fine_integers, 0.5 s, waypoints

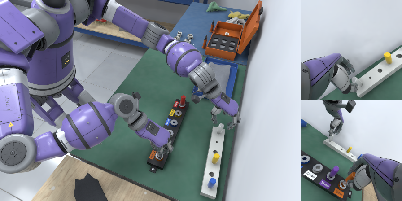R 526 -157 87, 7 0 -100, 100 0 7, 12, tips 15 34 124, 24 61 125, 6 61 124, -10 43 55. L 710 34 90, 7 0 -100, -100 0 -7, 35, tips 15 -22 124, 24 -72 125, 6 -72 125, -10 -40 66. Base. Camera 648 -516 731, -27 63 -73, 92 40 0
52640,-15739,8691,21844,21861,705,1217,1505,3379,12376,2372,6072,12512,638,6119,12401,-990,4317,5540,70957,3394,8996,-21882,21840,-755,3503,1473,-2194,12407,2397,-7174,12516,600,-7219,12508,-989,-3987,6622,0,0,0

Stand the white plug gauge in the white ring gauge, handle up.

52548,-15779,8694,21843,21861,706,0,1742,4541,12012,2249,5388,12302,618,5707,12220,-988,4321,5533,70894,3351,6974,-21870,21827,-791,3468,1503,-2260,12389,2393,-7098,12499,594,-7148,12502,-987,-3991,6552,4,21,0
